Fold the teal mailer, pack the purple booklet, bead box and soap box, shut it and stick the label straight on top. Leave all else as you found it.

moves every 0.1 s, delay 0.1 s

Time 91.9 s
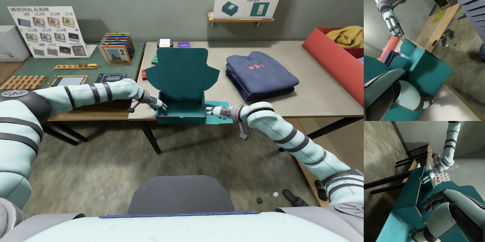C559 R537616329497588548405482527048t513509604i518570605m503570605e615595257 L469636348501598517400500503017t513469604i518436605m503442605e401562295 E499552

R525521462512491506500e524479443 L503464491507497500500t500516500i500491500m500491500
R525527474510494505500 L504463492507497500500i500500501m500497500
R522528489507498505500 L505469495505497500500i500504500
R518527499504501504500e511478504 L506475498503497500500i500505500
R518528502503502503500e490517482 L511480500501497499500i500505500
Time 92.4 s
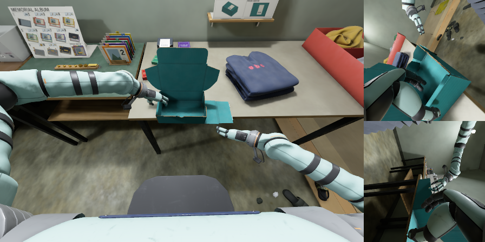C559 R550629313481575563406468510048t513509604i518570605m503570605e628583233 L471617346499595530400500497051t513490604i518424605m503430605e395547294 E499552

R518528501504501503500e471545461 L525487506496494499500i500504500
R516524498504501504500 L539493511491491499500i500505500
R510513498 L544497514490491499500i500503500
R504504499501500500500 L541503513491492499500
L526514509494494499500e531510513
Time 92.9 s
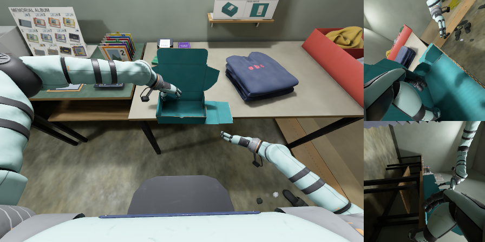C559 R557641314478571567408462510048t513509604i518570605m503570605e618597221 L486613351497598520401500485048t513491604i518430605m503430605e409543302 E499552

L512523504497497499500
L503527500
L499528499
L499528499
L499529499
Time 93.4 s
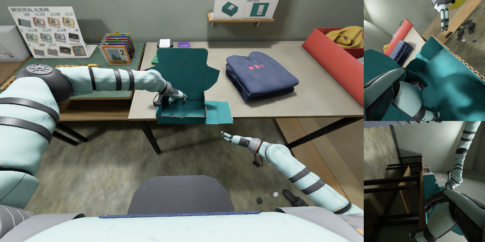C559 R558641314478571567408463510048t513509604i518570605m503570605e618597220 L494626353497599513402500480048t513491604i518430605m503430605e418552305 E499552

L499527499
L499523499
L499513499
hold
hold
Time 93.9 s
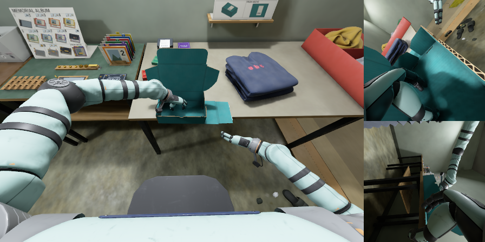C559 R558641314478571567408463510048t513509604i518570605m503570605e618597222 L494637354498599514402501479048t512491604i517431605m503430605e421561305 E499552

hold
R499499501
Li501498501
R498498502 Lt502500500i502498501
hold
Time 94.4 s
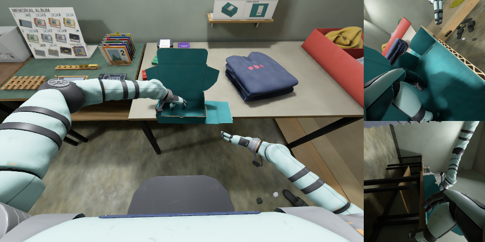C559 R558641315478571567408463510048t513509604i518570605m503570605e618597222 L494637354498599514402501479048t512491604i517431605m503430605e421561305 E499552

hold
Lt502500501
hold
R500502502500500501500
R499513511502501503500 Li501497501
R498521520503501505500
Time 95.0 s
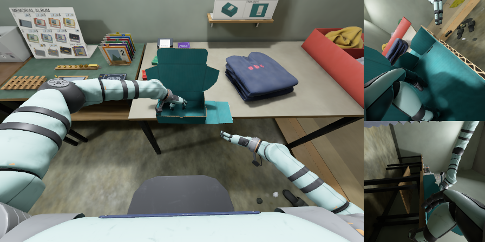C559 R557641315478571567408462510048t513509604i518570605m503570605e617598222 L494637354498599514402501479048t512491605i518431605m503430605e421561305 E499552

R497518527502501505500
R498511531502501504500
R499501530501501504500
R498490525500500503500 Lt502501500
R496478515499499503500 Li502496500
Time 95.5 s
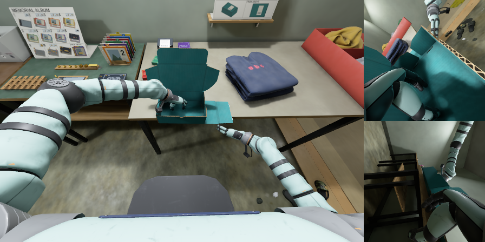C559 R556649330472565570412453509048t513509604i518570605m503569605e605610231 L494636354498599514402501479047t513491605i518431606m503430605e421561305 E499552

R492469506498499504500e516487510 Li502496500
R485467503495496506500
R480470503491493506500 Li502496500
R477477504488490506500 Li502496500
R478483505487488505500m499502500
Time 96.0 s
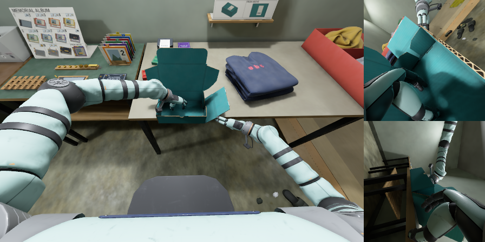C559 R550635334462568563416446507048t513509604i518570605m504569605e612604240 L494637354498599514402501479047t513490605i517431605m503430605e421561305 E499552

R483488507487487504500
R487491508486486503500
R490493508486487502500 Lt501502500
R492495508486490501500m500502500
R495496504486500501500
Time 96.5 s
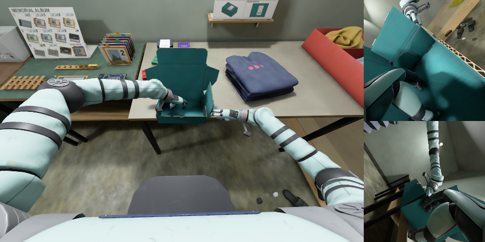C559 R541630336445577533419441502048t513509604i518570605m503569605e613597259 L494637354498599514402501479048t513491605i518431605m503430605e421561305 E499552

R498497499487510501500m500502500 Li502495500
R499498496488514501500m500502500e511490494 L498509497
R499497496488514501500
R498497497488514501500
R497497497488514501500 Li502495501
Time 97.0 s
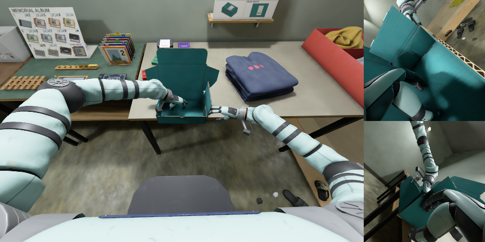C559 R540629336446582522422442525048t513509604i518569605m503570605e617592261 L494637354498599514402501479048t513491604i518430605m503430605e421561305 E499552

R497497497488514501500i500502500m500499500
R498497497487514501500i500503500
R497496498487514501500
R496496498488514501500
R496496498488513502500i500503500 Lt501503500
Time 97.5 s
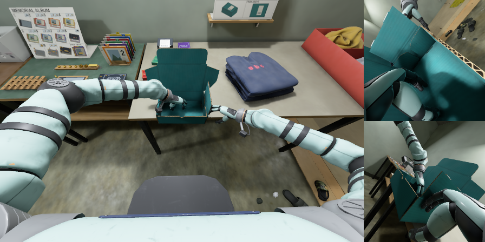C559 R539628334450586515436453561048t513509604i518568605m503570605e623578264 L494637354498599514402501479047t513490604i518431605m503430605e420561305 E499552

R497495498488513502500i500503500e494442538
R498496498489514501500i500503500
R498497498489515501500i501503500
R497498498493516502500
R495500497496518502500 Lt501503501
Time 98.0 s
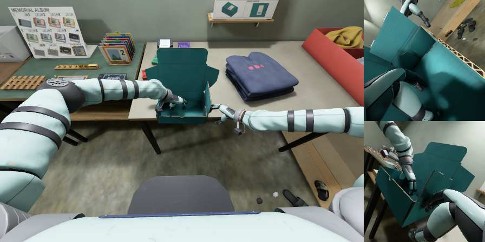C559 R538625332450586510458466584048t513509604i517569605m503570605e621552281 L494636354499599514402502479048t513491604i518431605m503430605e420561305 E499552

R493501497498518503500
R492501497499518503500 Li503495501
R493501497498518503500i500502501
R492501497498518503500
R491501498499518503500i500501501 Li503494500
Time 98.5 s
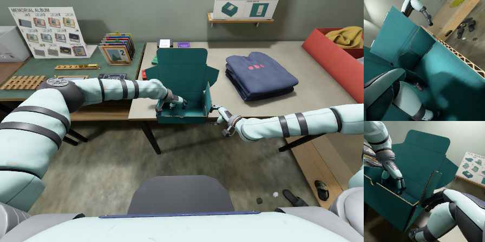C559 R536625332451584523489468594049t513509604i518571605m503570605e617553286 L494636354498599514402501479047t513491605i518431606m503430605e420561305 E499552

R491501498499518504500i501500500 Lt501504500
R492500499499518504500i501499500
R492500500499518503500
R491500500498518503500i501499499
R491500500498517503500i500499499
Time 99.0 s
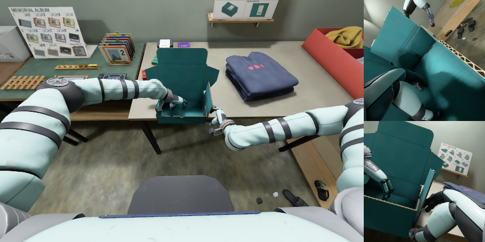C559 R533625332456581539528471591049t513509604i518571606m503570605e610562291 L494636354498599514402501479047t513491605i518431606m503430605e420561305 E499552

R494500499499510502500 Li502494500
Ri500499500
hold
R498500500 Lt500505499
hold
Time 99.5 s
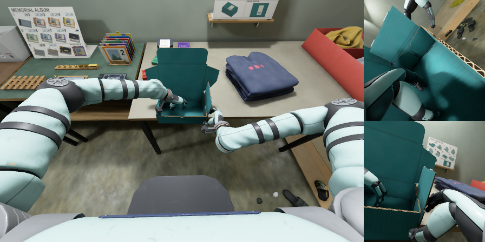C559 R531625332460580545544474586049t513509604i518571605m503570605e605566294 L494636354498599514402501479047t513490605i518431605m503430605e421560305 E499552

Ri501498500
R499500500 Li502494500
R499500500
R499500500 Lt500503501
Ri500498500
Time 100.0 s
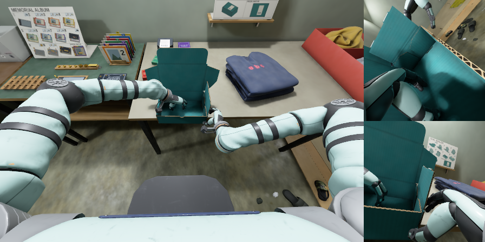C559 R531625332460580545544474586049t513509604i518570605m503570605e605566294 L494637354499599514402502479049t513492604i518430605m503430605e420561305 E499552

Lt501502501
hold
R499499504502501499500
R498497510505504499500i500497500
R497494510509505497500
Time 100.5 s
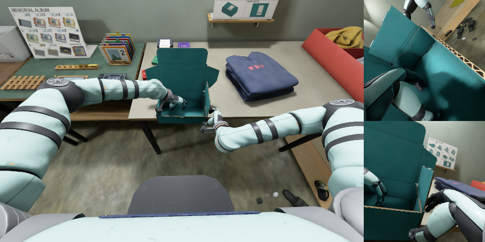C559 R531625332460580545544473586048t513509604i518570605m503570605e604567295 L494637354498599514402501479049t513492604i518430605m503430605e421561305 E499552

R496492504513503495500 Lt501502500
R495491499514499493500i500500501e487504508
R494492499511493490500i500501501e492497506 Lt501501500
R492493500507489488500e497493504
R491494501503488487500e499489504 Li502495501
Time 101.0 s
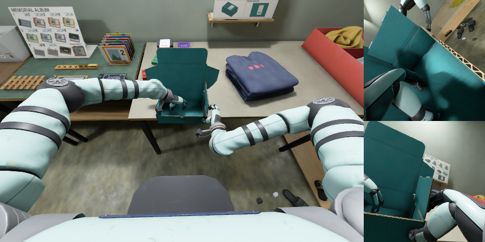C559 R529622335469572562540451578049t512508604i516569606m503570605e598569298 L494637354498599514402501479049t513492604i518430605m503430605e420561305 E499552

R490496502499489486500t500505500i503498500m500499500e498486506
R489497503494491485500t501508500i503495500m500498500 Lt501499501
R490499504490494485500 Li503494501
R491501504488496487500
R492503505487498488500 Li502497500
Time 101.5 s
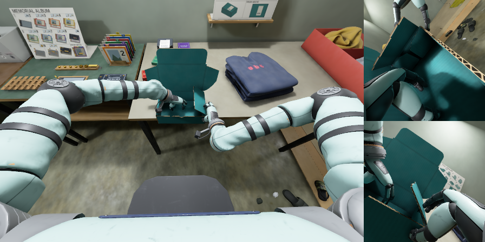C559 R526621336480582553514449585049t511509604i515572606m503569605e596561302 L494637354498599514402501479049t512492605i517430606m503430605e420561305 E499552

R493505505486500489500t502507500m501498500 Lt501495500i501503500m500502500
R496505503488496492500 Lt501488499i500507499m500504500
R499504499494488496500 Lt502482497i500512498m500506499
R500503497498482499500i500498500m502496502 Li501511499
R501503496499481500500t501504499 Lt502486498i501509499m500502499
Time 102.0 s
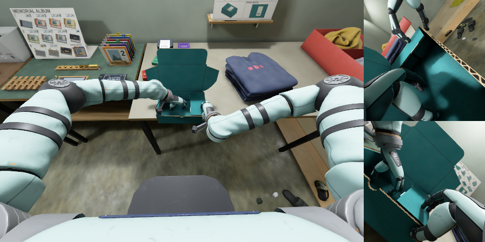C559 R525622337492593537502463593046t512511605i517568606m502571603e595555304 L494637354498599514402501479047t511491605i517430605m503432605e421561306 E499552

R502502496499481500500t500502500m501494501 Lt502496500i501505501m500499501
R502502496499481499500 Lt501505501i501502501m500497501
R502501497498481498500t499496500i500501499m501497500 Lt500508502i501500501
R502501498497481497500t499494500i500503499 Lt500509501m500498500
R502501499497482496500 Lt500509501i501499500m500498500
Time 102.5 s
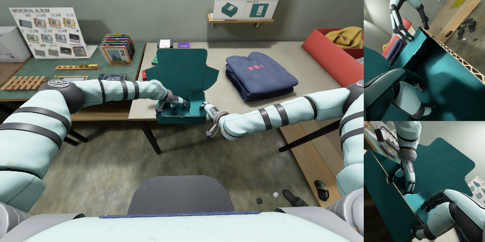C559 R526622334481593532466463586042t513515605i517566606m503571605e606551296 L494637354499599514402502479032t512478603i517434605m503433605e420562305 E499552

R502501500497482496500i500502500e503481498 Lt500510501
R501500501496481496500e497477502 Li501498500
R500500502496482495500m500497500e495475504 Lt500510501i501498501m500499500
R500500503497482496500e492479505
R501500504498482497500m500497501e493483504
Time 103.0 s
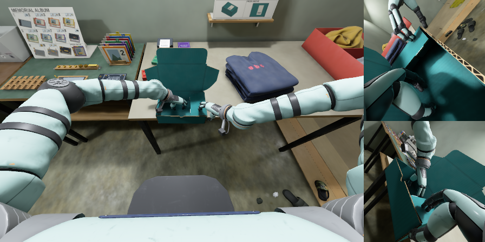C559 R527622334479595521435470570048t512509604i517569605m504570605e607540295 L494637354499599514402501479035t512480603i517434604m503432605e420561305 E499552

R501501506498482497500e495493503 Li501498501
R500501509498482498500e501504500 Lt501507501
R500502510499481499500m500500501
R501502511499481499500e508529495
R501502511499482499500m500501500e508536494
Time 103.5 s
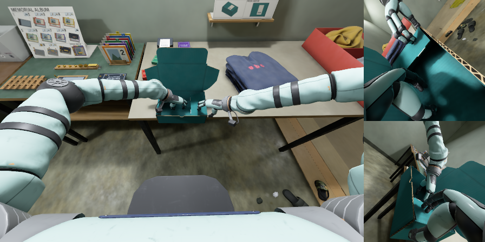C559 R528622336478597513415474547047t512509604i517569605m504567605e607539295 L494636353499599514402502479039t512484603i517433605m503431605e420561305 E499552

R501503512499483499500m500501500e503537496
R499503513499483498500m500501500e495532502
R497504514499483495500
R496507513501486492500m499500500
R495509512505489490500
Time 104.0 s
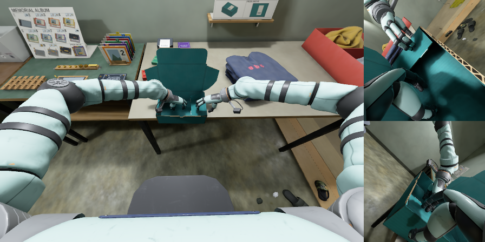C559 R528624343480598502403479512048t512509604i517569605m504570605e606555296 L494637354499599514402502479040t512485604i517433605m503431605e420561305 E499552

R496510508509494490500
R498510503512499490500
R499512501511500491500
R499515503505500494500m500499500
R499514504501501496500m500499500
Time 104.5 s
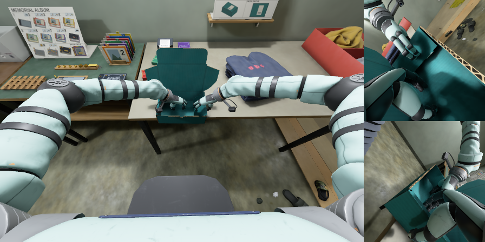C559 R527630347496599517400496500048t512509604i517570605m503570605e600552301 L494637354499599514402502479040t512484604i517433605m503431605e420561305 E499552

R500507503i501499501
R500501501500500499500
hold
Ri500498500
Rt500505500i500501500
hold
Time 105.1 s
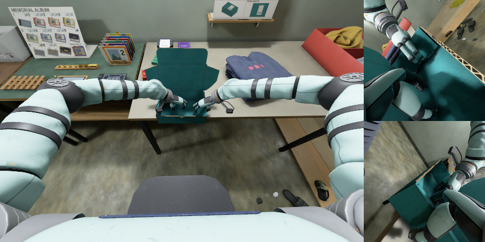C559 R527633348500598518400500500049t512509604i518571606m503570605e598553302 L494637353499599514402502479040t512484604i517433605m503431605e420561305 E499552

hold
Rt500504500i500501500
Rt500504500i500502500
hold
Rt500504500
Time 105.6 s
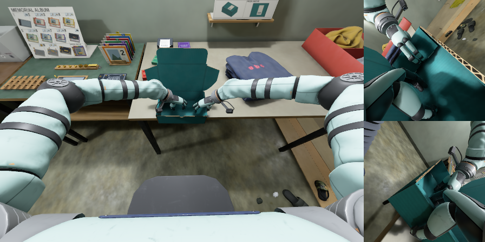C559 R527633348500598518400500500043t512516604i518573606m503570605e598553302 L494637353499599514402502479040t512484604i517433605m503431605e420561305 E499552

Ri500502500m500499500
Rt500503500
Rt500503500
Rt500503499i499499500m500498500
Rt501514496i499490500m501494499
Rt502525492i499482499m501490498
Rt503527490i500481498m500488498
Rt503528489i500484497m500488498
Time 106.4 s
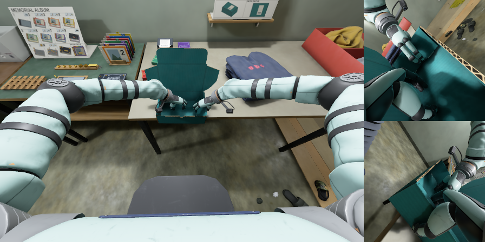C559 R527633348500598518400500500033t513522604i517568606m504567605e598553302 L494637353499599514402502479040t512485604i517433605m503431605e420561305 E499552

R497498500t503529488i500487496m500490498
R497497500
R498497500
R499497500
R500497500m500492498
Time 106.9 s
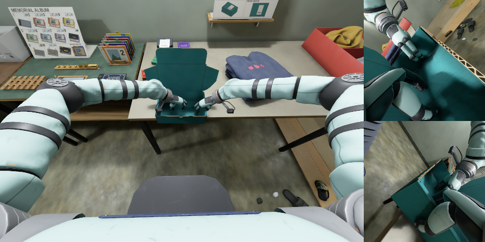C559 R528633348500598518400500500020t513528603i517561605m504560604e598553301 L494637353498599514402501479041t512486604i517435605m503431605e420561305 E499552

R500496500
R500496500
R500496500t502526488i500486497m500489497
R500495500
Rm500488497
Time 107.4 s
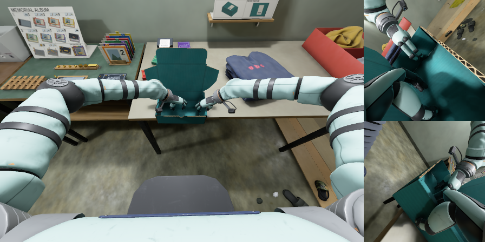C559 R529633348500598518400500500016t514531603i518560604m504560604e599553301 L494636353498599514402501479041t512486604i517435605m503431605e420561304 E499552

Rt502524488i499487496m500489496
Rt502524488m500490496
R497495500t502524488m501491497
Ri500492498
Rt501523488m501492497
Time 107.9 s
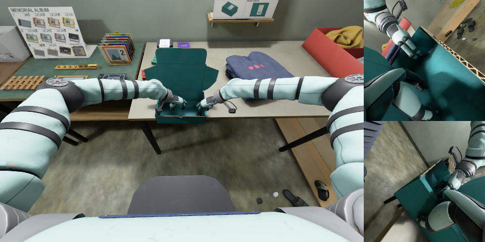C559 R530633348500598518400500500004t514536602i517553603m503553603e599553300 L494636353498599514402501479041t512487604i517436605m503431605e420561304 E499552

R497498500t500518492i500495499m500493498
R498502500t499514494i500498499m500495498
R498505500t499511496i499500500m500496499
R498508500499499500500t499509497i500501501
R499509500t499508497i500502501m500497499
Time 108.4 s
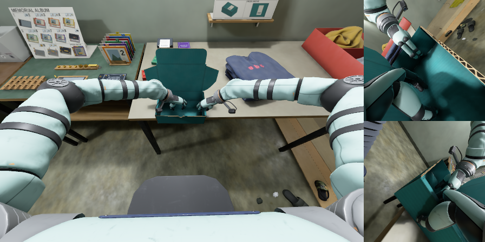C559 R530634348500598518400500500005t513536603i517553604m504553604e599554301 L494637354498599514402501479041t511487604i517435605m503431605e420561305 E499552

Rt500507497
Rt501506498i500500499
Rt501505498m500497499
Rm500498499
Ri500501500
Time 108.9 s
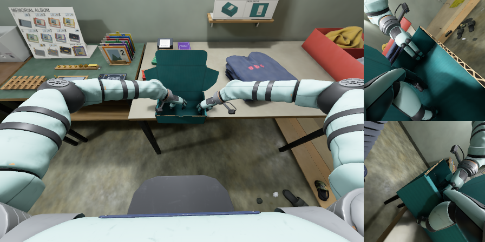C559 R530636348500599517400500499006t512535603i517555604m504553604e599556301 L494637354498599514402501479041t511487604i517435605m503431605e420561305 E499552

hold
R498502500t502510496i500498500m500496499 L497502499e502498501
Rt502513495i500495499m500495499 L496492501e500490502
L494487508502501501500e498492501
R498500498t502513495 L489489517504501501500t500502500i500498500m500499500
R498500498m500494498 L486496522505501501500
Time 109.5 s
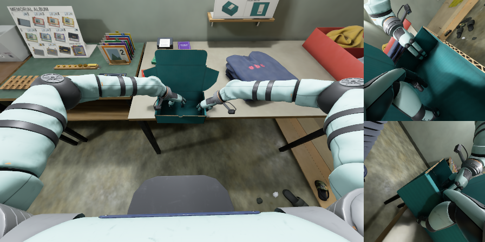C559 R530636348500599517400500499005t512536603i518554604m504553604e599555300 L492633356497599516402500480046t513490604i518432605m503431605e420558304 E499552

R497500498i500496499 L486499522505501501500
R498500503i500495499m500493498 L489499521504501501500
R498500511501500500500e492504504 L494499519
R499500516 L498498518501499500500
R500499518501500500500 L499498518
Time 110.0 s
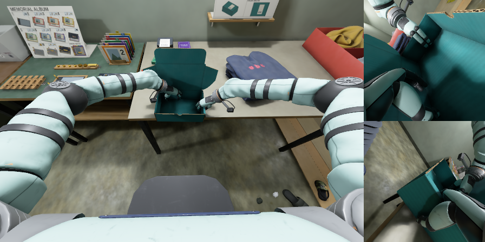C559 R529635351500598518400500499005t512536603i518554604m504553604e597556301 L487633368496598521402500482048t513491604i517430605m503430605e422563304 E499552

R500499518502500500500 L499498518
R500499519 L499498518501499500500
R500498519502500500500 L499498518
R499498518 L499497518
R499498513 L500498512500499501500
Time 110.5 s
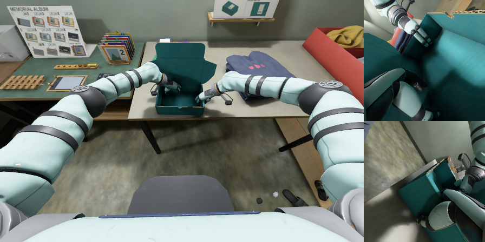C559 R529635362500598520400500499005t512536603i518554604m504553604e592560303 L486633379496598521402501481048t513491604i517430605m503430605e433567304 E499552

R499498505 L500498504
Ri499494498m500492496 L500497499501499500500
L499498497
hold
hold
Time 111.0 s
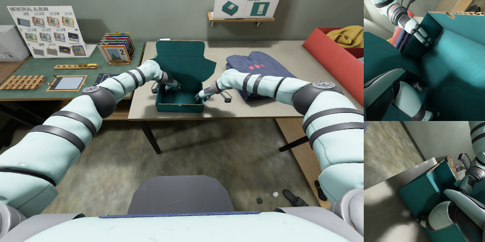C559 R529635365500598520400500499005t512536603i517554604m504553604e589562303 L486633382496598521402500479048t512491604i517430605m503430605e440568305 E499552

hold
R501498498 L499497496
L499497495
hold
hold
hold
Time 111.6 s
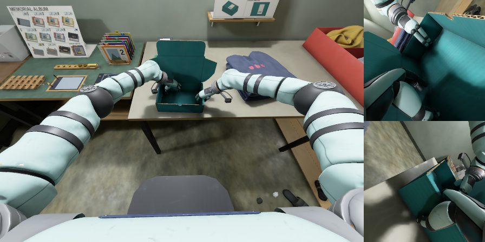C559 R529635364500598520400500499005t512536603i517554604m504553604e590561303 L486632381496598522402500479048t512491604i517430605m503430605e438568305 E499552

Rt501508497i500497499m500496498 L499487488t500504500i500496500m500496500
Rt500501500i500499500m500499500 L498475478t500510500i500490500m500490500e462478502
R499497498t500499500i500501500m500501500 L495462479500501500500t500515500i500485500m500485500e466469501
Rt500499500i500502500m500501500 L492453485499501500500t500517499m500483500e475468500
Rt500498500i500502500m500502500 L486452491499499500500t501515497i500483495m500482497e477469498
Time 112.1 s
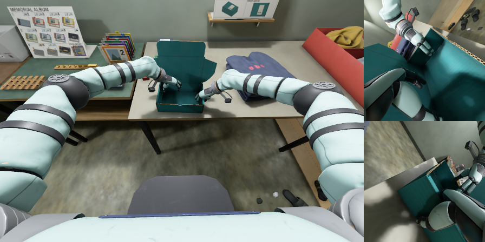C559 R529635365500598520400500499008t512534604i517555604m504554604e590562303 L485621375495597522402500480071t512502605i518418606m503419605e425559305 E499552

R500496499t500498500i500503500m500503500 L477454496501496501500t501516493i500484492m500485494
R499484497502502500500t500488500i500508501m500508500 L467461499504493503500t500516491i500485492m500487493
R497470495503505500500t500481501i500514501m500514501e509474501 L460466500505491504500t497512492i500488492m500489492
R496461494502506500500t500479501i500516501m500515501e509465500 L458468500506489504500t499507495m500493495
R497458492502506500500i501510500m500509500 L458469501507489504500
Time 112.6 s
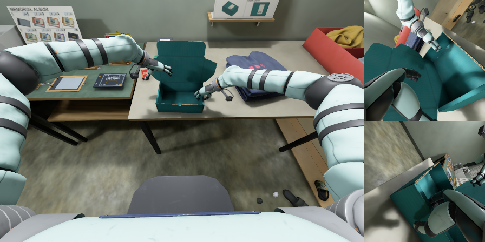C559 R528627363501597523400500504031t512521604i517566605m504565605e592555303 L468599374488595528405497468080t512524595i518398596m503397597e409541300 E499552

R502457489502507500500t500491500i501503500m500502500 L458470501506489504500
R508456486501508500500i501498500 L458470501506489504500
R514457482499509500500i500497500e515460485 L459470502507490504500e482479483
R518457478498509500500e517461481 L459470502506490504500
R520457477497509501500e518464476 L459470501506489504500
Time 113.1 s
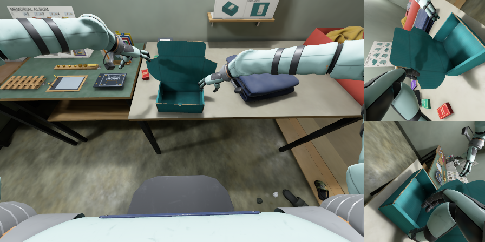C559 R532606358504597525402500517048t512509605i518571605m504570605e601533298 L447585375476590535413496451080t512526594i518395594m503395595e396528290 E499552

R520458477497510501500e518470474 L459471501507489505500
R520457477498510500500e518473471 L459470502507489505500
R520459477497509500500e517480471 L459471502506489504500
R520458478497509500500e518482468 L459470502507489504500
R521457477498510500500e516484467 L460471502507489505500
